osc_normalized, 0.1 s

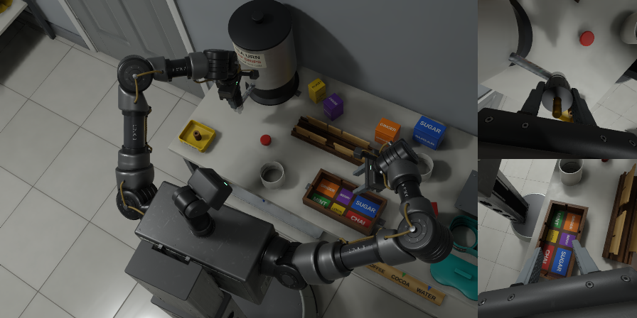R 397 -311 919, -19 50 -85, 93 36 0, 50. L 533 171 923, 0 0 -100, -98 -19 0, 43. Base. Camera -293 -564 2540, 34 34 -88, 44 -88 -17

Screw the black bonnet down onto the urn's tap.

[0.000, 0.000, 0.000, 0.000, 0.000, 0.000, 0.08, -0.002, -0.002, -0.003, 0.000, 0.000, -0.327, 0.41, 0.000, 0.000, 0.000]
